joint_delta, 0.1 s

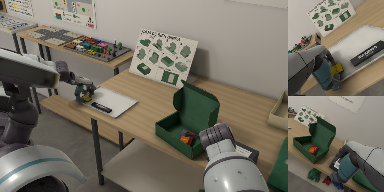R joints 101 67 -68 124 58 -54 46, 711 -209 166, 16 19 -97, 93 30 21, 49, tips 21 23 153, 29 93 155, 5 93 155. L joints 94 92 -80 103 64 -39 37, 647 644 8, 2 0 -100, -98 -21 -2, 21, tips 24 -28 133, 25 -86 135, 8 -55 93. Torso joints 367. Base. Camera 8 -675 898, 53 66 -52, 77 -63 -1

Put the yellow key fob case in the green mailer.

R500499500499500499500499t500500500i500500500m500500500 L499500498499496504503495t500497500i501505500m500501500 B500500500
